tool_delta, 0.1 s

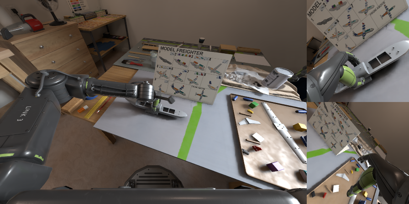R 498 221 240, 0 100 0, 0 0 100, 96, tips 15 -12 123, 23 106 124, 6 106 125, -10 40 66, -21 39 60. L 17 471 377, 0 100 0, -32 0 -95, 41, tips 15 -18 124, 24 -74 125, 6 -74 125, -10 -40 63, -21 -40 57. Base. Head 0 49. Camera 532, 0 76 65, 100 0 0

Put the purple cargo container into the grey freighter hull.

R500500500500500500500t500500500i500500500m500500500r500500501l500500500 L500508495500500500485t502478496i499512498m500512497r500500497l500500499
